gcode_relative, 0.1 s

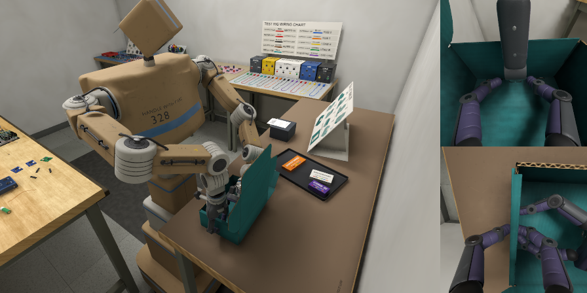R 414 -147 35, 0 1 -100, -4 100 1, 3, tips 0 -11 142, 0 8 142. L 416 -128 14, 4 -88 -47, -100 -5 0, 43, tips 0 30 146, 0 -29 146. Base. Camera 751 -546 719, -52 66 -55, 80 59 -5

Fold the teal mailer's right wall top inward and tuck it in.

T1 G91 G1 X0.1 Y0.2 Z3.9 A0.6 B0.4 C-0.1 S0.5
T1 M100 (thumb) 0.0 -9.0 3.0
T1 M100 (index) 0.0 11.0 5.0
